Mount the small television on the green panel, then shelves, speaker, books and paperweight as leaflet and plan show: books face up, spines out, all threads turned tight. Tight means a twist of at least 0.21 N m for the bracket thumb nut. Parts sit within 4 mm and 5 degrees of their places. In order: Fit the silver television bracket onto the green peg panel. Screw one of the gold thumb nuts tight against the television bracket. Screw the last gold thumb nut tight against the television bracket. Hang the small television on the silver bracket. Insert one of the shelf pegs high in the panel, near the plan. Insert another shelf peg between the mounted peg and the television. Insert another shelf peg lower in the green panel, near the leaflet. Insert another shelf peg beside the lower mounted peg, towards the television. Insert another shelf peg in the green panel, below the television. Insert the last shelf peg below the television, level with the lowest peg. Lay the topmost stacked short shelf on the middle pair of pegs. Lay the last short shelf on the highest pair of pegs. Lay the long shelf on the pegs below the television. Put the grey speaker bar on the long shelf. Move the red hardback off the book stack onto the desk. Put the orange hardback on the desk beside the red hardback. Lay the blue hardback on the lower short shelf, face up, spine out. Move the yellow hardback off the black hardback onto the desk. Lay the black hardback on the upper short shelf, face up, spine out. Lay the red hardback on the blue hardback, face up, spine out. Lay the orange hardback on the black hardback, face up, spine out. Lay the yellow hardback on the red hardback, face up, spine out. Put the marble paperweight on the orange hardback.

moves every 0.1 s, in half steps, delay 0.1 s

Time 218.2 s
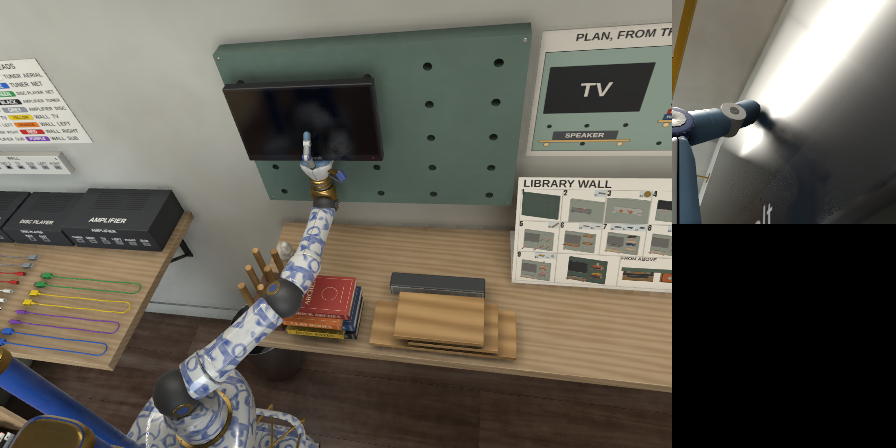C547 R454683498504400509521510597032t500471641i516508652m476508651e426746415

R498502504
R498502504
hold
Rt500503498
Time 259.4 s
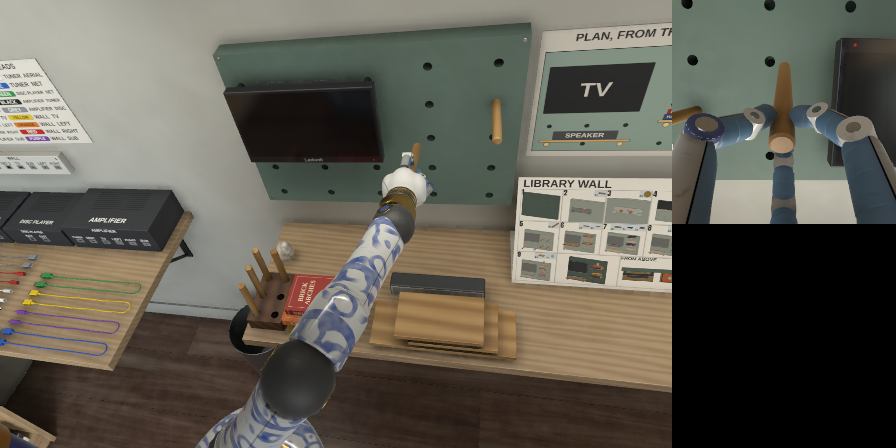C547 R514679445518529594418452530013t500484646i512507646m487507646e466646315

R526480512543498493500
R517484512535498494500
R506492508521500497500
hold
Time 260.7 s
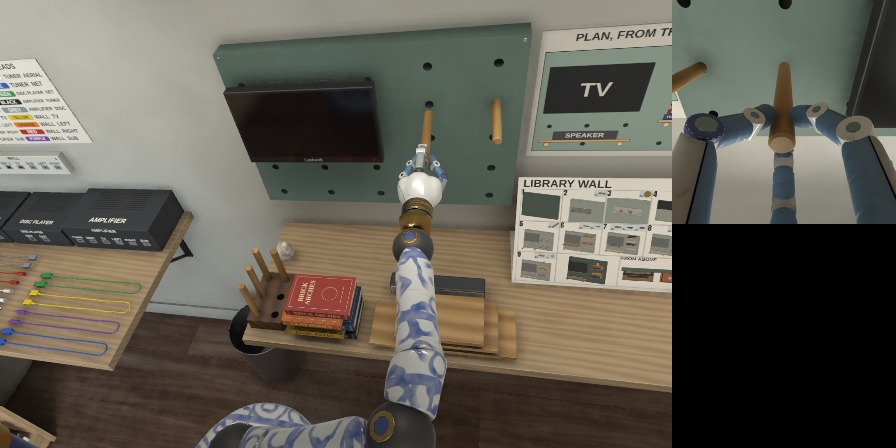C547 R520674448518500598415450516013t500484646i512507646m487507646e496677306

R502498523504502498500
R503498516
R503500516
R502500513
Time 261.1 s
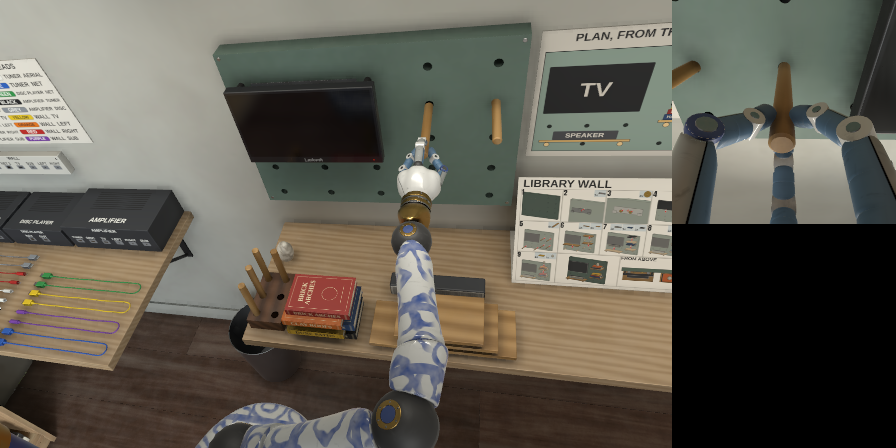C547 R520674453520497598415450515013t500484646i512507646m487507646e497680311

R501500506
hold
hold
R503498516
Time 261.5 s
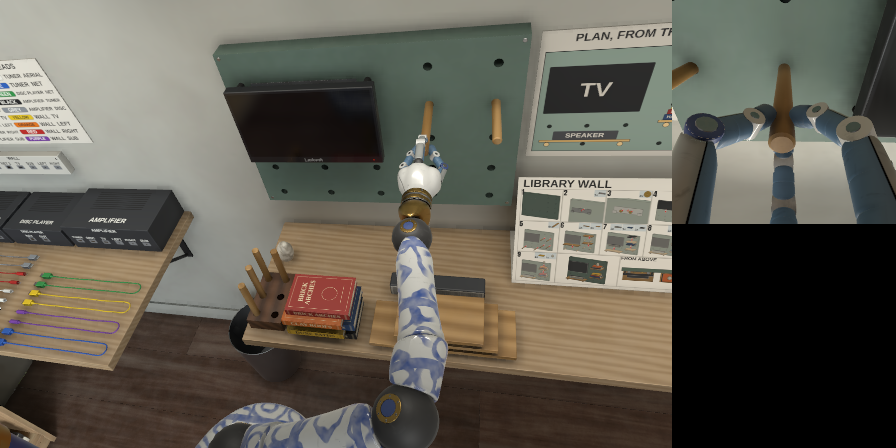C547 R521674455520497598415450516013t500484646i512507646m487507646e497680313

R506498531
R506500537
R506500531
R504498522
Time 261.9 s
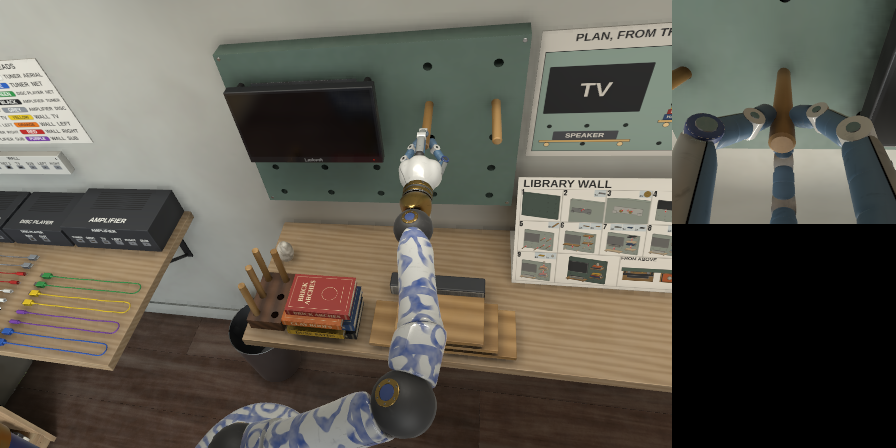C547 R522674461519497598415450515013t500484646i512507646m487507646e497680318

R502498514
R502500513
R501500511
R501500506
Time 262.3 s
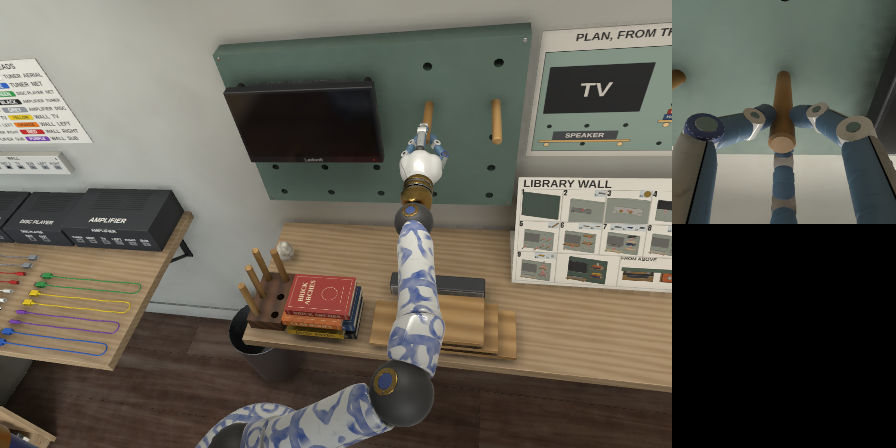C547 R522674464520497598415450516013t500484646i512507646m487507646e497680322

hold
hold
R501500506
R501500502
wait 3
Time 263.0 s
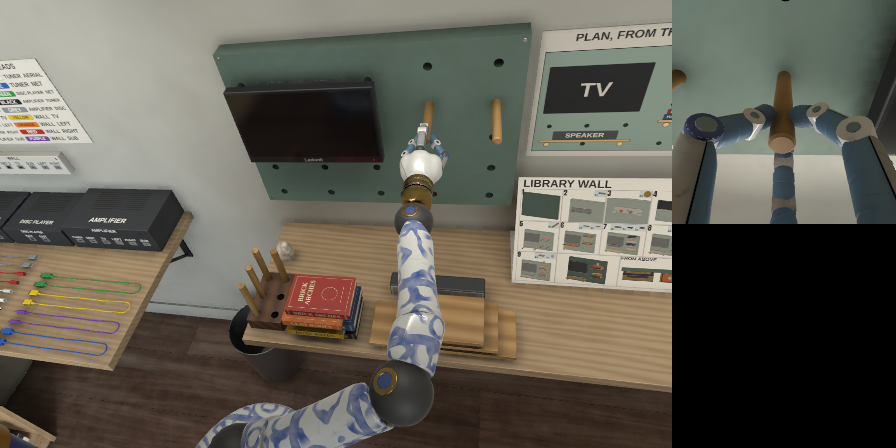C547 R522674464520497598415450516013t500484646i512507646m487507646e497680323

R500500500
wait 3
Rt499518491i479486485m523487484
R499500503t500509496i489493494m512493494
R500500504t500499500i499500500m501500500
R501500506i501501500m499500500
Rt500499500i501501500m499501500
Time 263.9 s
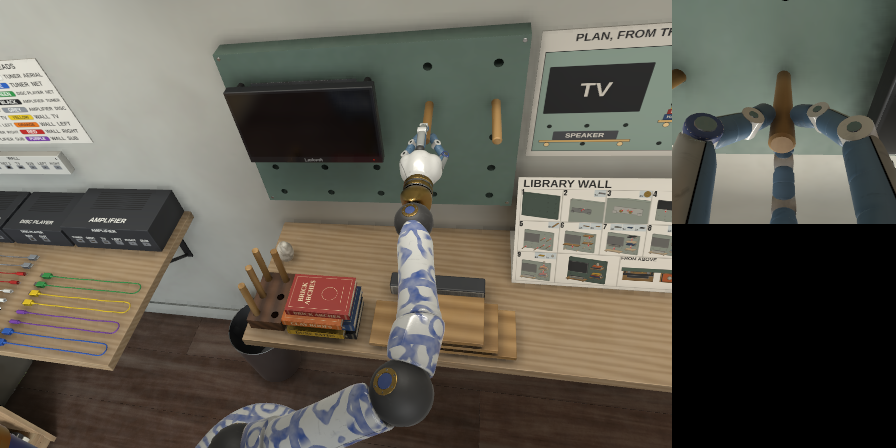C547 R522673464520497598415450516016t500483646i513508647m486508647e497680323

Rt500499499i501501499m499501499
Rt500497499i502501499m498501499
Rt500490500i510506500m491505500
Rt500486501i513507500m488507500
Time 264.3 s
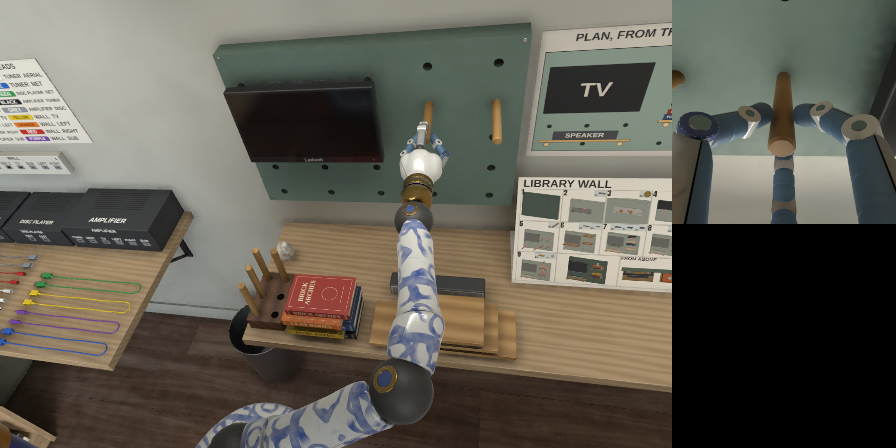C547 R522674465520497598415450516021t500480645i515509646m484509646e497680323

Rt500490501
Rt500496500i506503500
hold
hold
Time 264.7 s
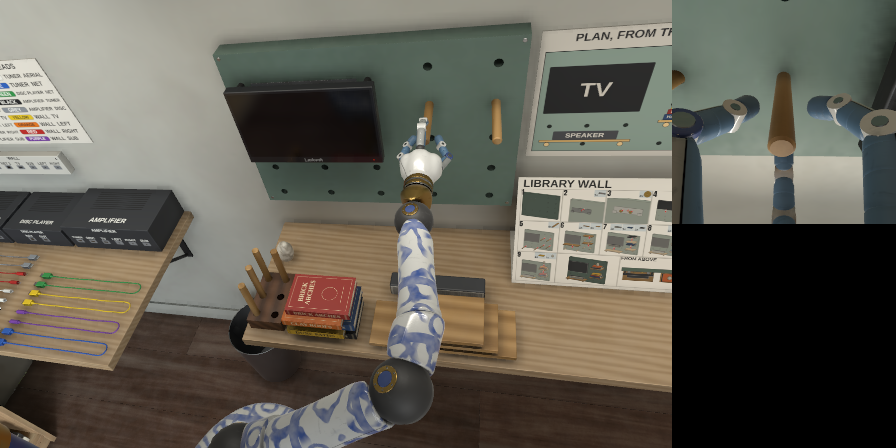C547 R523674465520497598415450516046t500469646i526515646m473515646e497680323

R497500484
R492500460
R490498443
R488500437498500501500
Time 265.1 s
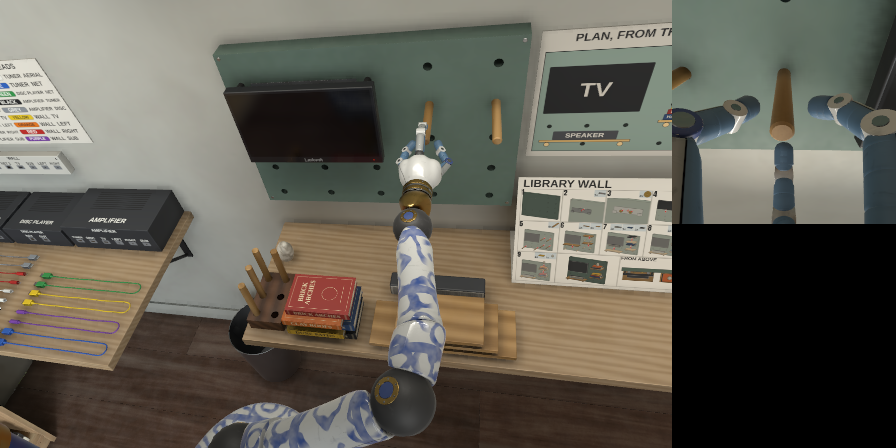C547 R521674459520497598415450516046t500469646i527515646m473516646e497680319

R484504448484498503500
R479508466464498508500
R466514481450500511500
R451518490442502512500
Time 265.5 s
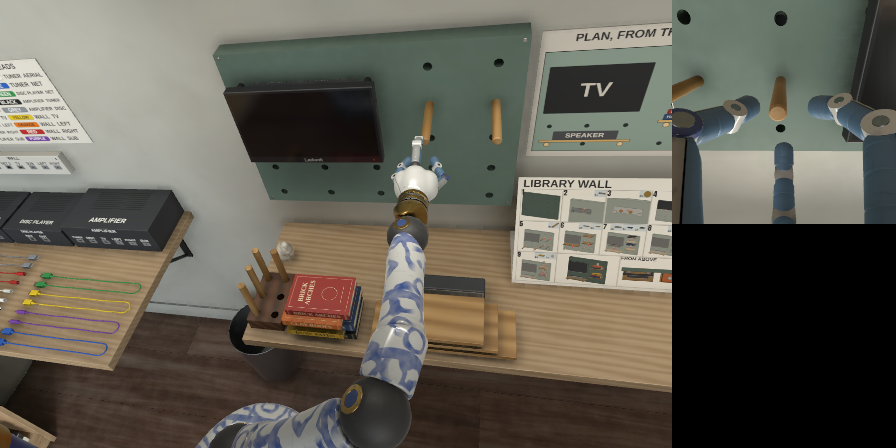C547 R517676450519514597417450524046t500469646i527515646m473516646e488665310

R438520496439502511500e321384594
R424522498439502511500e360436587
R414532501439502511500e406470571
R407538509443502510500
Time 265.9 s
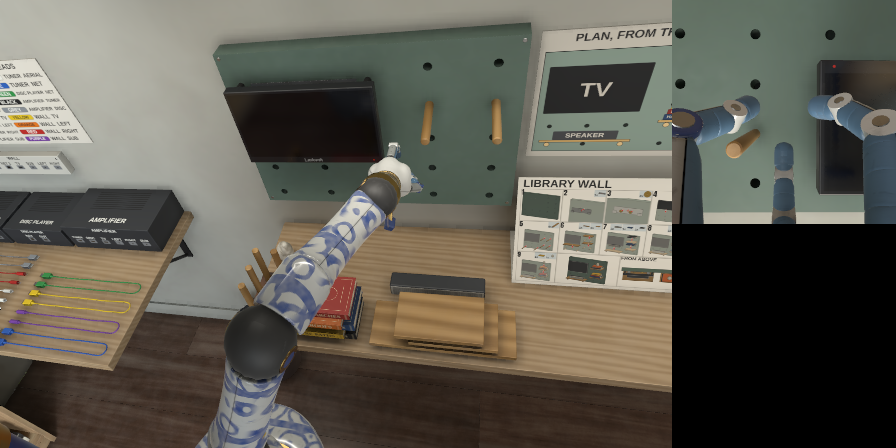C547 R502683449515555582421457543046t500469646i527515646m473516646e454640326

R408546515447502510500
R408550517451502508500
R407552520452500507500
R406554520455500508500
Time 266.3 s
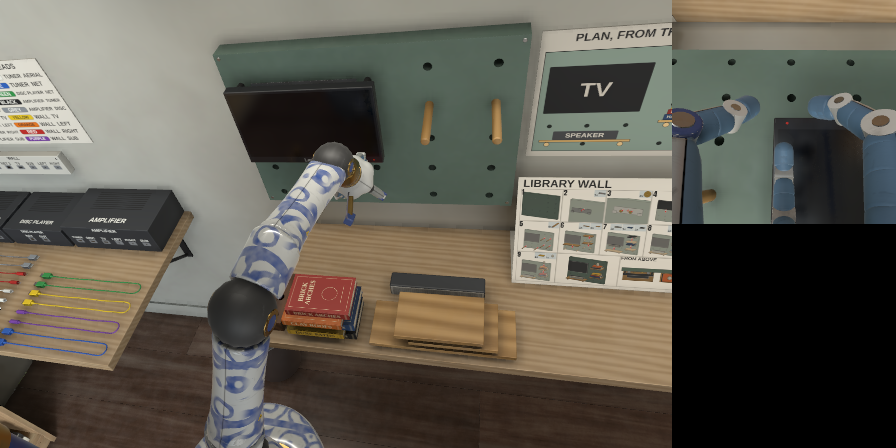C547 R482693451511582556424471558046t500469646i527515646m473516646e446640338

R407556522458500509500
R407556522458500509500
R408556521460500508500
R410558521461498507500
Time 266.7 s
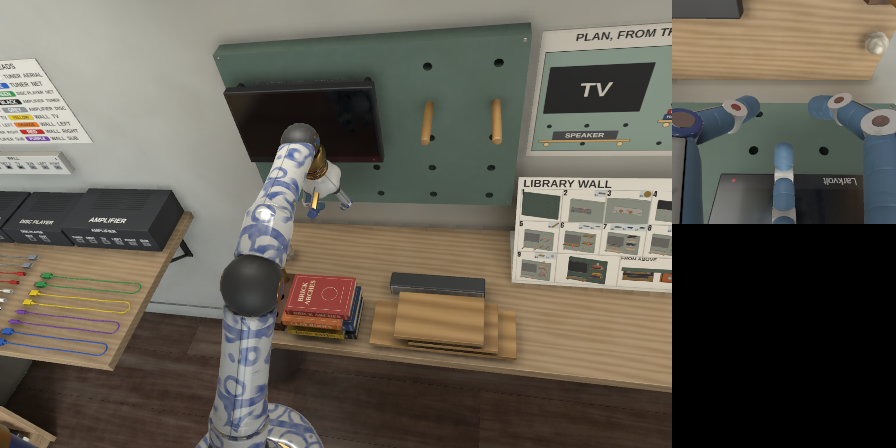C547 R461705454505596527425486565046t500469646i527515646m473516646e445647354

R409560519463498506500
R410562516469500506500
R412562515480500505500
R415564512491500504500
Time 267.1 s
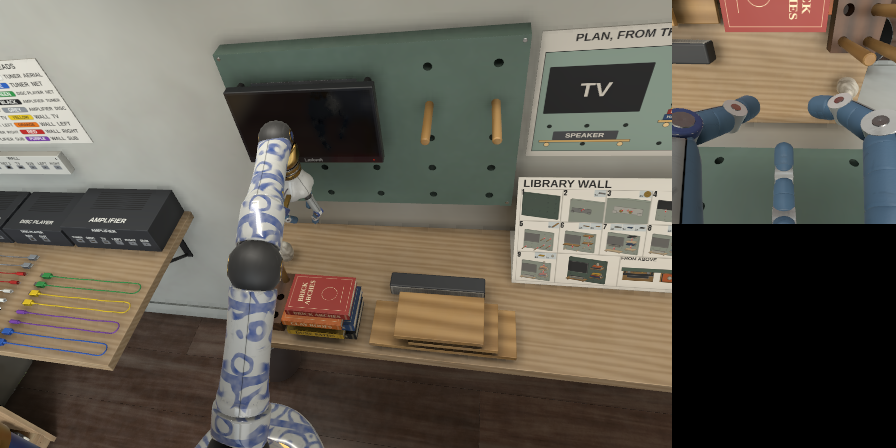C547 R441718457501600502425499566046t500469646i527515646m473516646e440660373

R416566509
R421566506
R427564506
R437558503
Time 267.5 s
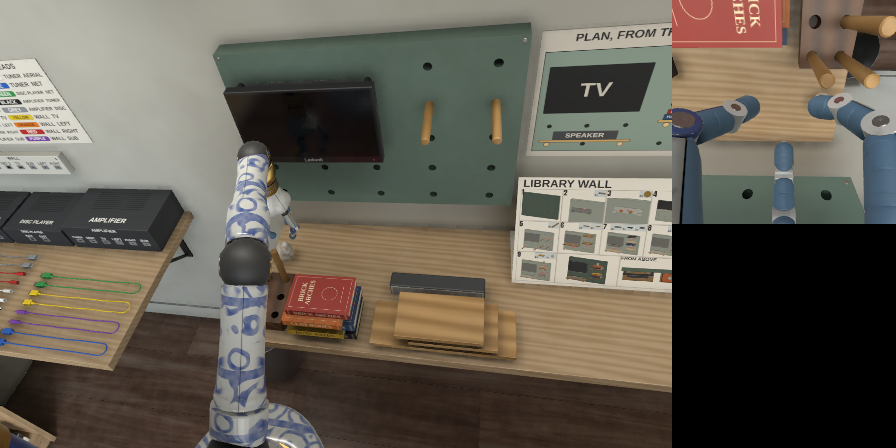C547 R424733459500600500425500566046t500469646i527515646m473516646e434664378

R447552501
R462544498
R472534498
R486518498
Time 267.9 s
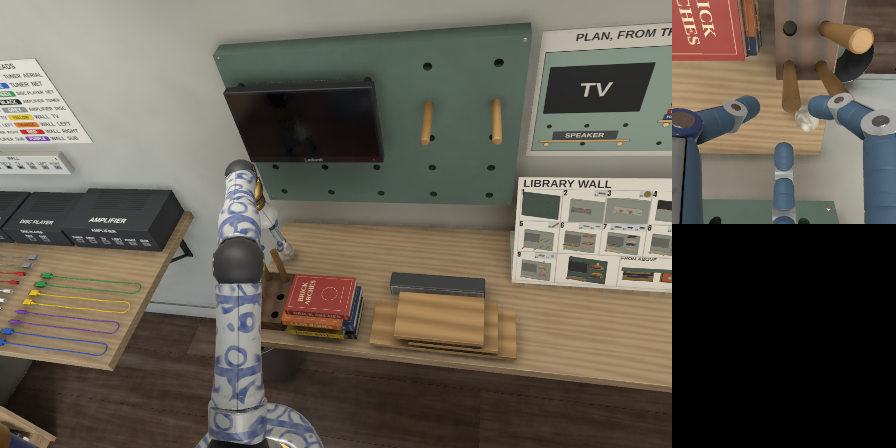C547 R413744459500600500425500566046t500469646i527515646m473516646e429666380

hold
hold
hold
R499516503t500502500i499499500m502499500
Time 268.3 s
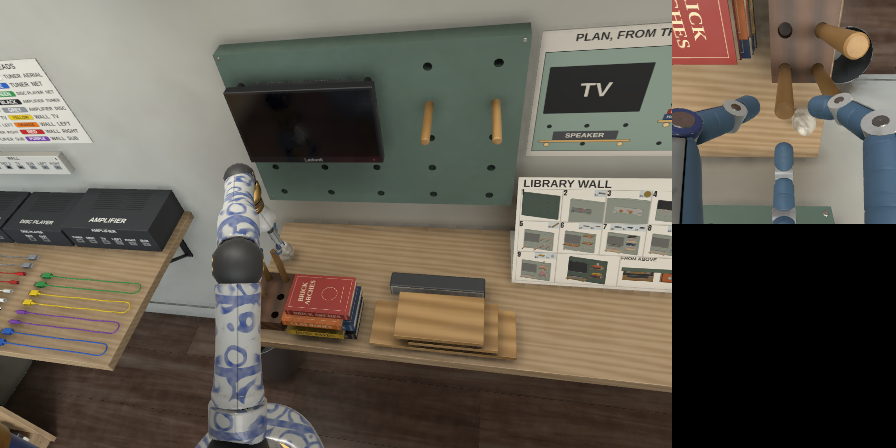C547 R412745459500600500425500566046t500469646i527515646m473516646e429666381

R498532505t500504500i497498500m504498500
R499540503
R501538502500498500500t500504500i497498500m504498500
R500532500t500504500i497498500m504498500
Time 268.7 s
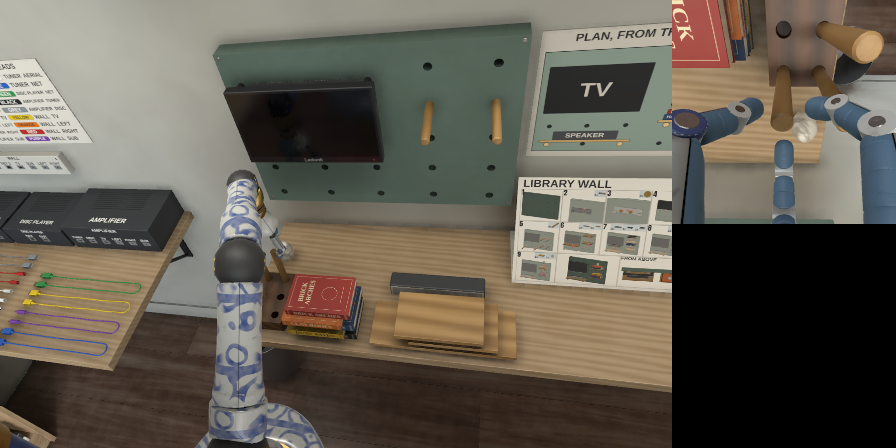C547 R412752459500600500425500566039t500473646i524514646m476514646e429668382

R500528500i497498500m504498500
R500516500t500504500i497498500m504498500
Ri496498500m504498500
R500500500t500504500m504498500
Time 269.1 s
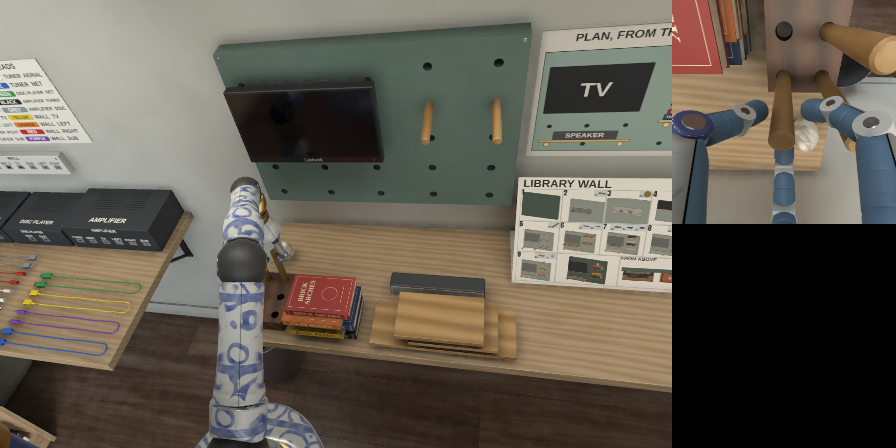C547 R412757460500600500425500566030t500477646i521512646m480512646e429670384

Rt500504500i496498500m504498500
Ri496498500m504497500
Rt500504500m504497500
Ri496498500m504497500
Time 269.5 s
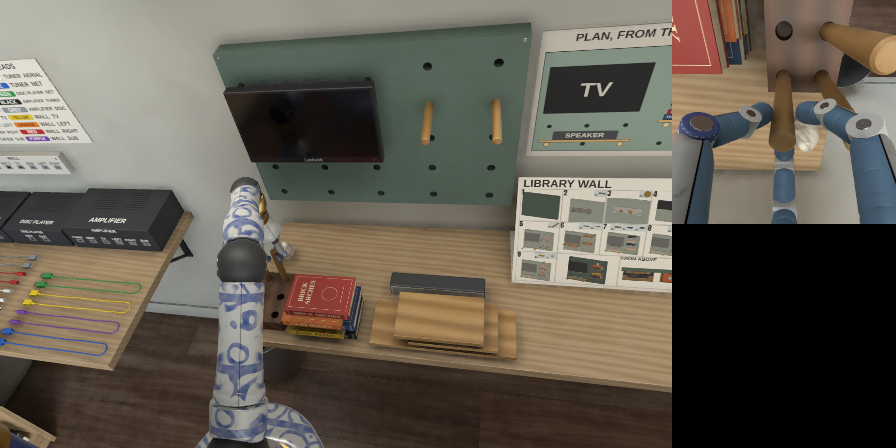C547 R412757460500600500425500566021t500482646i517510646m485509646e429670384

Rt500504500i496498500m504497500
Rt500498500i496498500m499500500
Rt500504498i495497497m506496496
Rt500512494i486492491m516491490
Rt500515493i484491490m519490489
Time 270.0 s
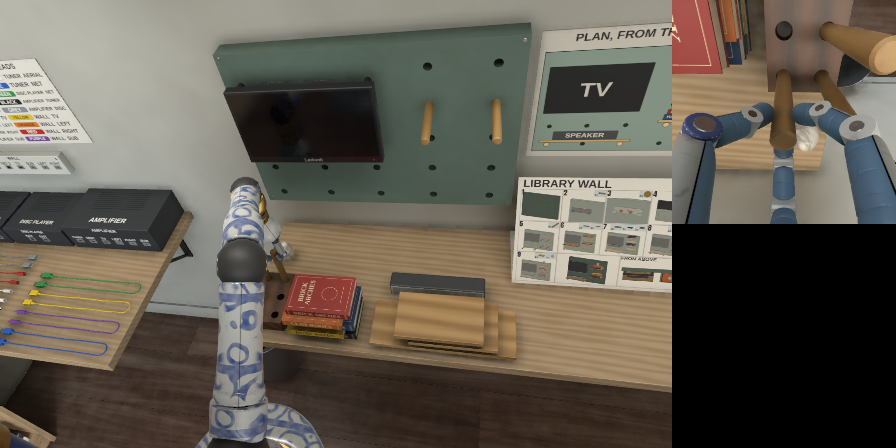C547 R412757460500600500425500566017t500482646i514508647m486508647e429670384

R500494500
R500472500
R500446500m517490490
R502430499
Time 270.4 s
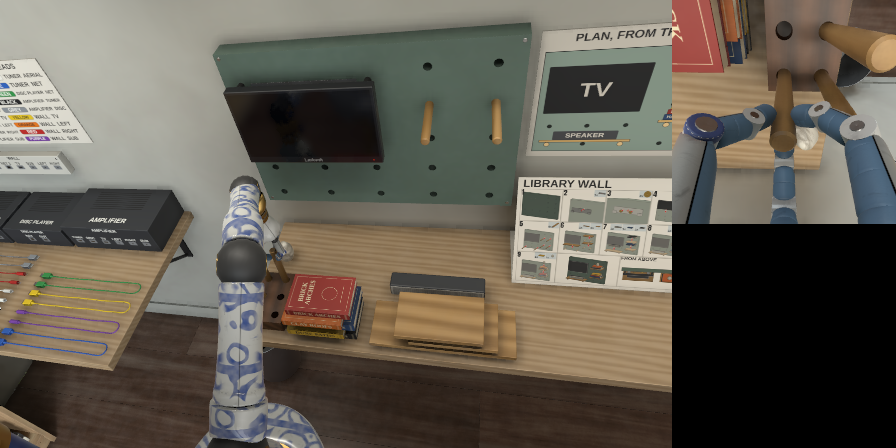C547 R412754460500600500425500566014t500484646i513508646m487507646e429669383

R505422502
R522412509t500514493i484491490m518489489
R543408511502500499500t500516492i482489488m520487487
R562414504510502498500t500518490i480488486m522486484
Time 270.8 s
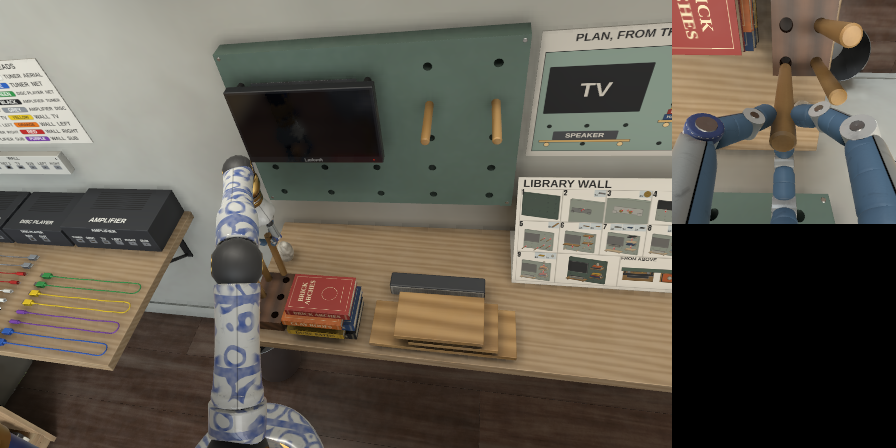C547 R414737461500600500425500566014t500484646i513508645m487507646e429666381

R578424496522500494500t500519490i479487486m523486484
R590440484540498492500t500516491i482489488m521487486e543412400
R598454473559498490500t500514493i485491491m518489489
R602468463563500488500t500516492i482490489m520488487
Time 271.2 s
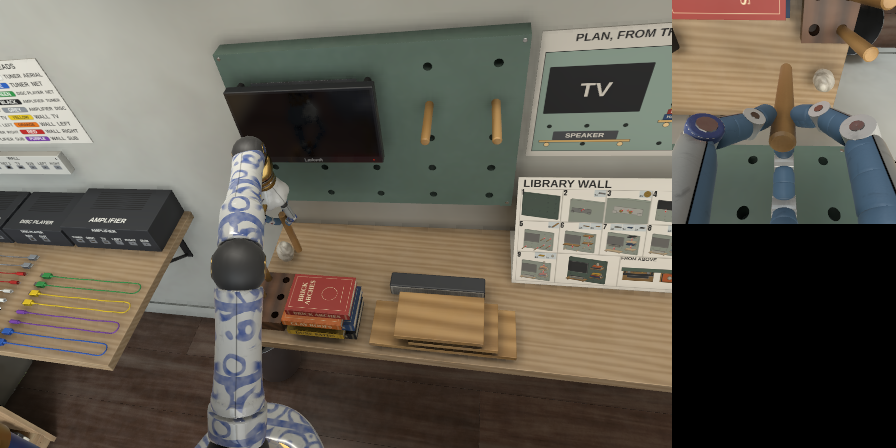C547 R430721461503598518424491565014t500485646i513507645m488507646e435654368

R601482461561500489500t500518491i480488487m522486485
R603494460559498490500t500519490i479487486m523485484
R602500458557498490500
R593504462549500490500
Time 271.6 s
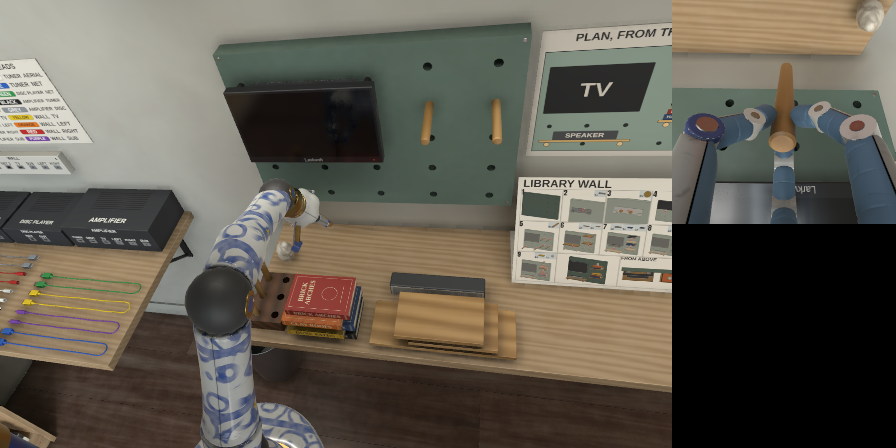C547 R453716455510580560422469555014t500485646i513507645m488507646e437639341

R584510471542500491500
R582514472540500492500t500515492i483490490m519488488
R592512470545500492500i484491490m518488488
R600512468549498492500t500517491i482489488m521487486
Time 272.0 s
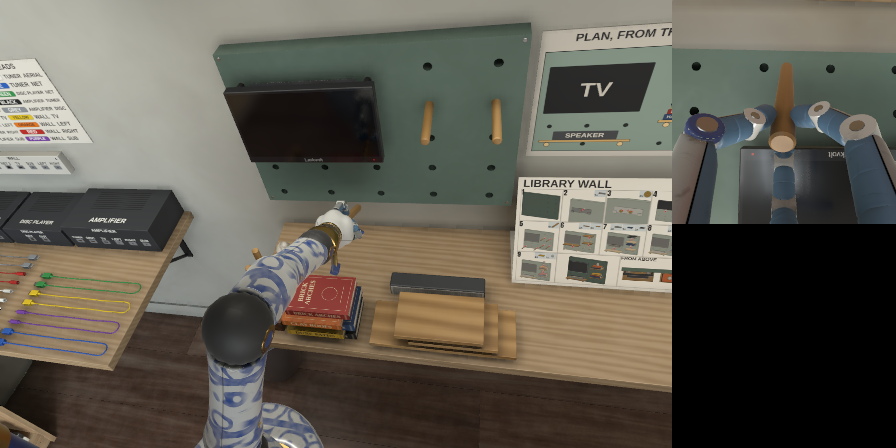C547 R472717448515554583420458543014t500485646i513507645m487507646e449639329

R605516470551498491500t500519490i479488486m523485484
R603518471551498491500
R603520475548498493500t500519489
R607522478539498495500i479487486
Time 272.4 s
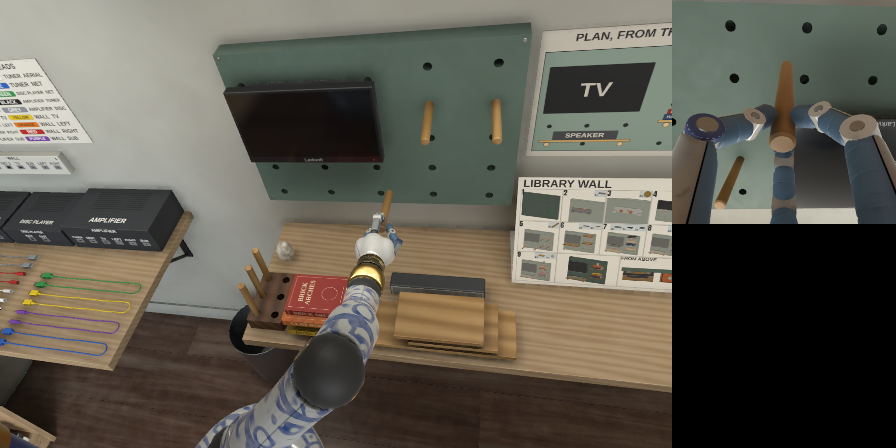C547 R495719442518521596416452526014t500485646i513507645m487507646e478655318

R609522482525498497500
R609520483513500498500e553588462
R609514488e537574471
R610512494
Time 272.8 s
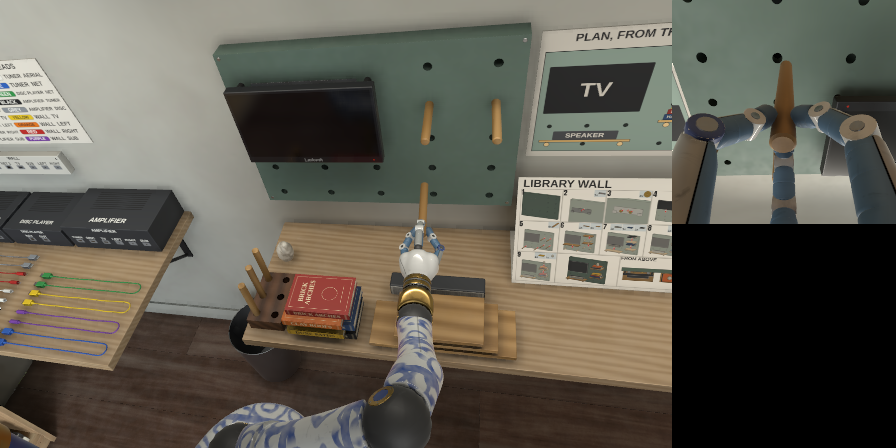C547 R519722438518500598415450516014t500485646i513508645m487507646e496677309

R609510501
R601504507
R589500511
R573498514
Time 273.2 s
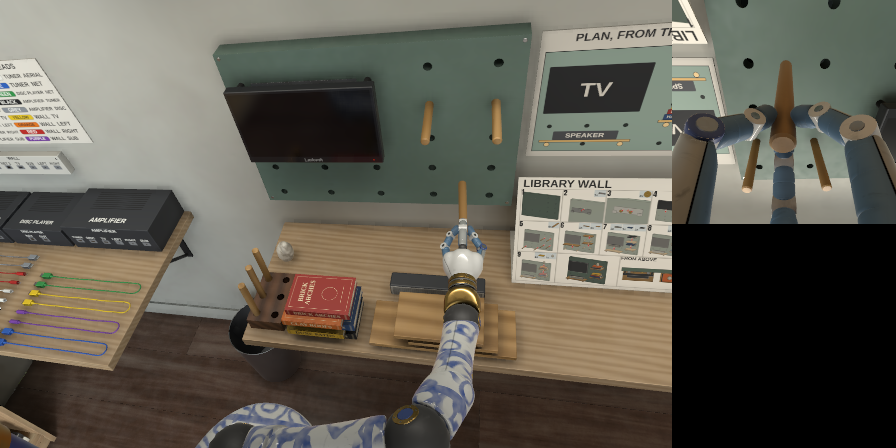C547 R542724437518500598415450515014t500485646i513508645m487507646e501689309

R556496515
R540494514
R520494508
Rt499518490i480488487
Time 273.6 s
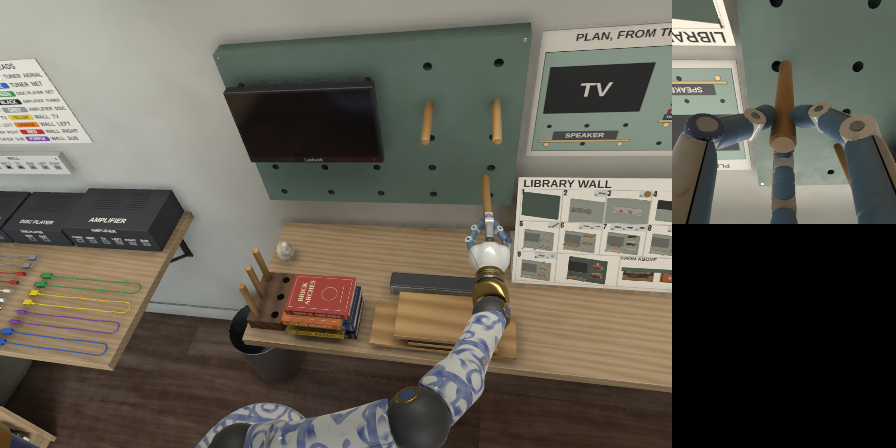C547 R555724440518500598415450515014t500485646i513508645m487507646e502691317

R500498500t499513493i487491492m516488489
hold
R502498504t499513493
R504498514505506497500
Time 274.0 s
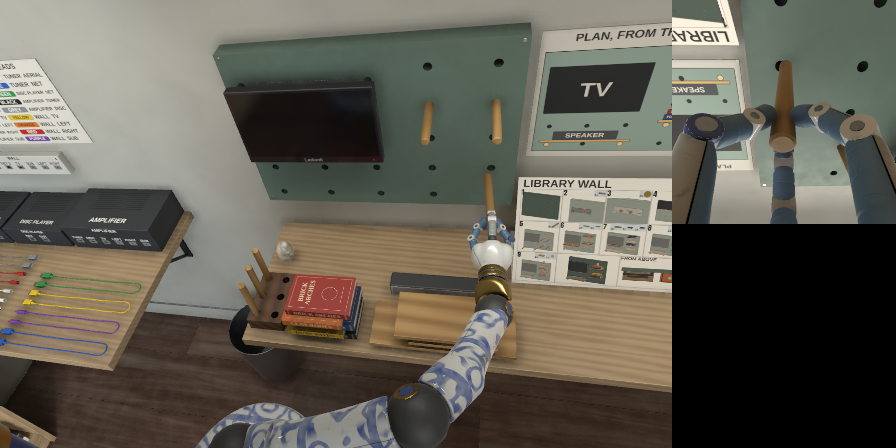C547 R556723440518500598415450516014t500484646i513507645m487507646e502691317

R508498521508508498500e511534504
R506500513t499514493i486491492
R501500502502502499500t499514493i487492492
Rt499514493
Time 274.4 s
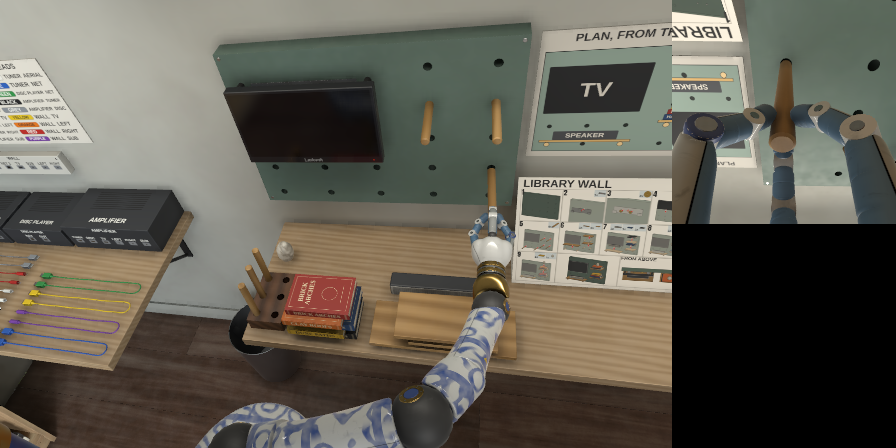C547 R558723443522497598415450517014t500484646i513507645m487507646e503695318

R500500500t499514493
R501500502
R500500504
R502500508
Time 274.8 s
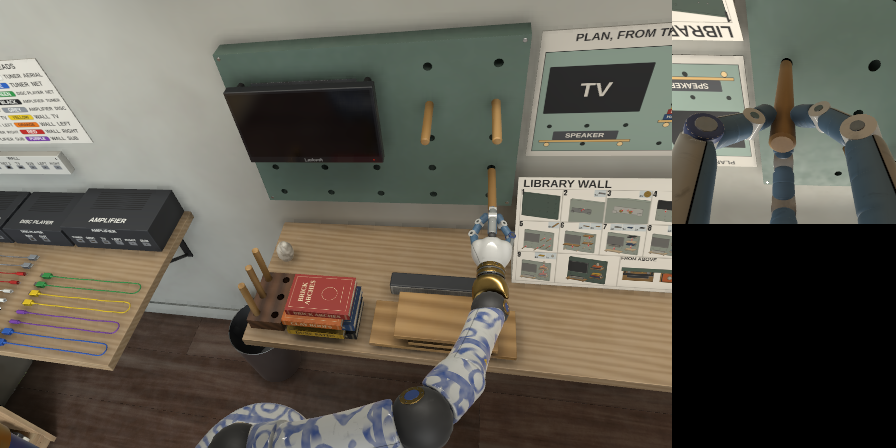C547 R558723443522496597415450517014t500484646i513507645m487507646e503696318

R503500512
R502498514
R503498516
R502500514
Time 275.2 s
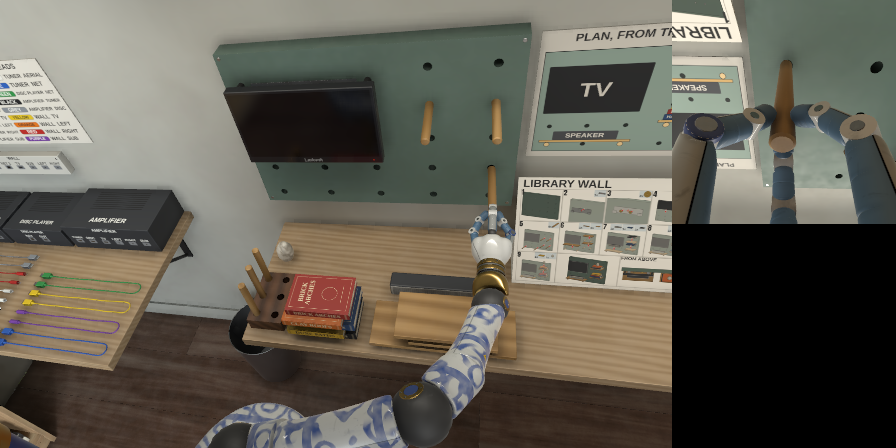C547 R558723446522496597415450517014t500484646i513507645m487507646e503696320

R502500508
hold
hold
R503500516
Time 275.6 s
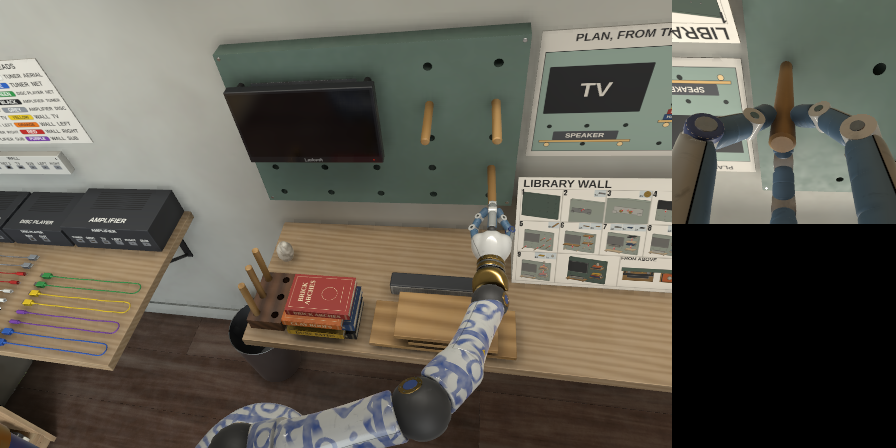C547 R558723448522496597415450517014t500484646i513507645m487507646e503697322

R507498532
R506500537
R506500531t499514493
R506498522t499514493i487492493
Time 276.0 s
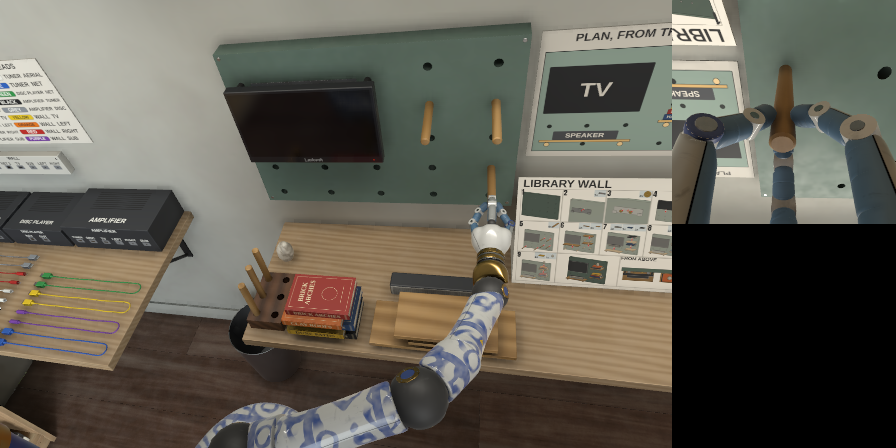C547 R559723453522496598415450517014t500484646i513507645m487507646e503698328

R505498515t499514493
R503498512t499514493
R503500512t499514493
R503500512t499516492i485490491m519487488
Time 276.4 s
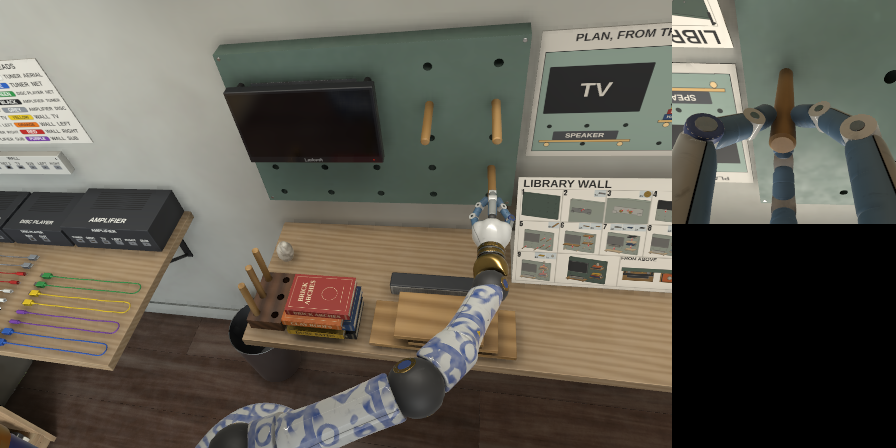C547 R560723457522496598415450517014t500485646i513508645m487507646e502699332

Rt499517491i482488489m521486486
Rt499519490i480487487m523484484
Rt499518490
R501502502t499518490
Rt499518489m523484483
hold
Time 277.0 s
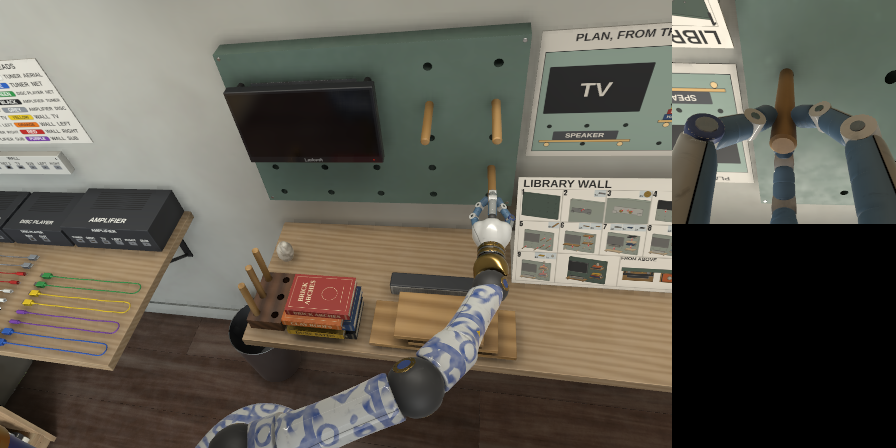C547 R560723457522496597415450517014t500485645i513508645m487507646e502700332

hold
R500500500
Rt499518490
hold
R501500502
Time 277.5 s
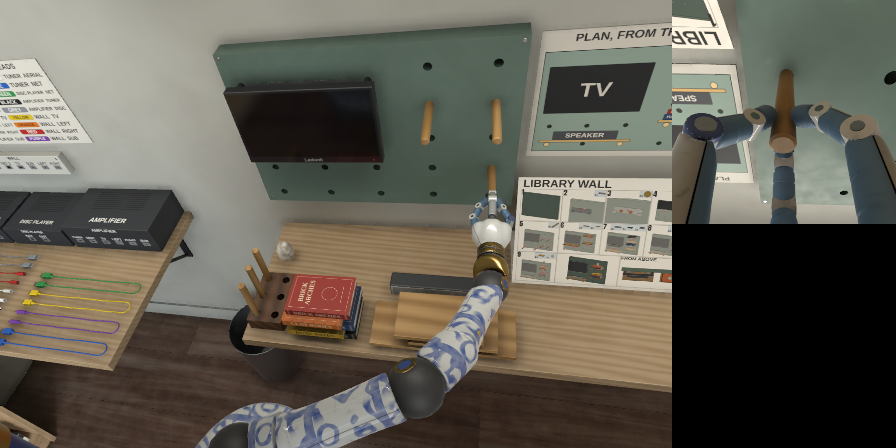C547 R560723457522496597415450517014t500485645i513508645m487507646e502700332

Rt499518490i481488488m522485484
R502500504t500509496i491494495m511492494
R502498508t500499500i499500500m500500501
R502498510i501500500m499500500
Rt500498500i501500500m499500500
Rt500498500i501500500m499501499
